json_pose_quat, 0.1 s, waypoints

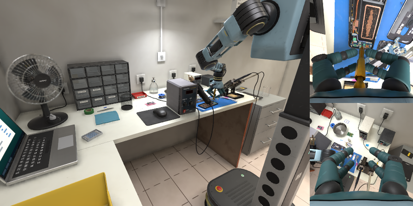R 470 -222 1168, 58 27 -77, 42 -91 0, 35, tips 19 -26 131, 19 26 131, -19 26 131, -19 -26 131. L 419 -44 789, 0 0 -100, 97 24 0, 13, tips 19 14 109, 19 -15 109, -19 -14 109, -19 14 109. Base. Camera -353 844 1214, 82 -41 -39, -46 -89 -2
{"right": {"position": [0.470, -0.222, 1.168], "rotation": [0.075, -0.918, -0.202, -0.332], "gripper": 0.035, "thumb": [0.019, -0.026, 0.131], "index": [0.019, 0.026, 0.131], "middle": [-0.019, 0.026, 0.131], "ring": [-0.019, -0.026, 0.131]}, "left": {"position": [0.419, -0.044, 0.789], "rotation": [0.002, -0.615, -0.789, 0.000], "gripper": 0.013, "thumb": [0.019, 0.014, 0.109], "index": [0.019, -0.015, 0.109], "middle": [-0.019, -0.014, 0.109], "ring": [-0.019, 0.014, 0.109]}, "base": [0.000, 0.000, 0.000]}

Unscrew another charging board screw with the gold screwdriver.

{"right": {"position": [0.470, -0.222, 1.169], "gripper": 0.034, "thumb": [0.019, -0.025, 0.131], "ring": [-0.019, -0.027, 0.131]}, "left": {"position": [0.405, -0.039, 0.787], "rotation": [0.001, -0.890, -0.457, 0.002], "index": [0.019, -0.014, 0.109]}}
